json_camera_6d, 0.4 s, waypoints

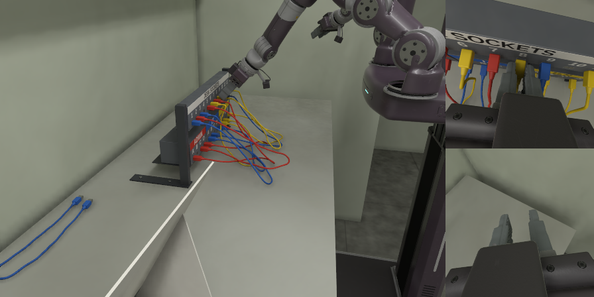R 426 -514 1610, -37 17 92, 90 -19 39, 28. L 4 -194 1290, -62 62 48, 26 -41 87, 14. Base. Camera 563, -1 -91 -41
{"right": {"position": [0.426, -0.514, 1.610], "rotation": [-0.239, -0.967, 0.082, 0.900, -0.189, 0.394], "gripper": 0.028}, "left": {"position": [0.004, -0.194, 1.290], "rotation": [-0.738, -0.669, -0.090, 0.262, -0.407, 0.875], "gripper": 0.014}, "base": [0.000, 0.000, 0.000]}

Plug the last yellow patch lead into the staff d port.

{"right": {"position": [0.424, -0.514, 1.611], "rotation": [-0.242, -0.967, 0.083, 0.900, -0.191, 0.393], "gripper": 0.028}, "left": {"position": [-0.006, -0.199, 1.291], "rotation": [-0.728, -0.678, -0.103, 0.259, -0.410, 0.875], "gripper": 0.000}, "base": [0.000, 0.000, 0.000]}
